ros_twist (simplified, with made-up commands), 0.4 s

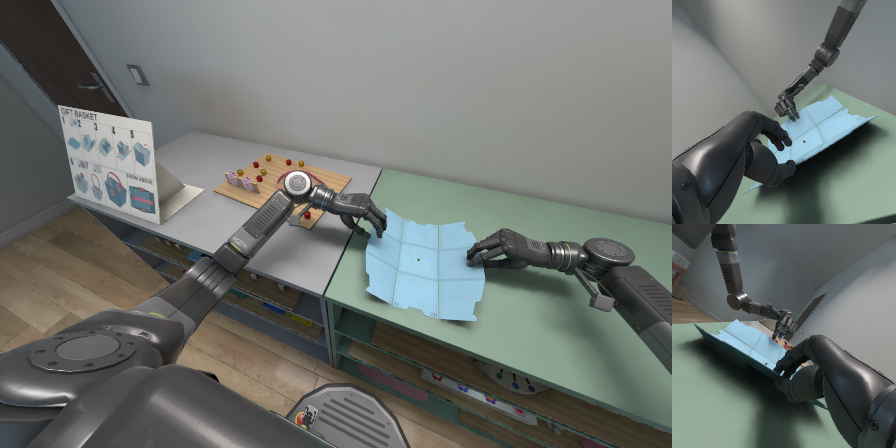R 501 -160 44, -5 67 -74, -5 74 67, 0, tips 16 41 124, 25 53 125, 6 53 125, -10 43 56, -22 42 51. L 480 91 70, 5 -60 -80, -7 80 -60, 21, tips 15 -29 124, 23 -65 126, 6 -66 125, -10 -40 66, -22 -39 59. Base. Head 22 44. Camera 93 31 510, 63 27 -73, 37 -93 -2

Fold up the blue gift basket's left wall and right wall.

right_twist: {linear: {x: 0.000, y: 0.000, z: 0.000}, angular: {x: 0.00, y: 0.00, z: 0.00}}
right_gripper: {position: 0.000}
right_thumb: {thumb_x: 0.000, thumb_y: 0.000, thumb_z: 0.000}
right_index: {index_x: 0.000, index_y: 0.000, index_z: 0.000}
right_middle: {middle_x: 0.000, middle_y: 0.000, middle_z: 0.000}
right_ring: {ring_x: 0.000, ring_y: 0.000, ring_z: 0.000}
right_little: {little_x: 0.000, little_y: 0.000, little_z: 0.000}
left_twist: {linear: {x: 0.004, y: -0.034, z: 0.049}, angular: {x: -0.06, y: -0.01, z: 0.00}}
left_gripper: {position: 0.015}
left_thumb: {thumb_x: 0.003, thumb_y: 0.001, thumb_z: 0.002}
left_index: {index_x: 0.000, index_y: 0.000, index_z: 0.000}
left_middle: {middle_x: 0.000, middle_y: 0.000, middle_z: 0.000}
left_ring: {ring_x: 0.000, ring_y: 0.000, ring_z: 0.000}
left_little: {little_x: 0.000, little_y: 0.000, little_z: 0.000}
cmd_vel: {linear: {x: 0.000, y: 0.000}, angular: {z: 0.000}}
head: {pan: 0.00, tilt: 0.00}
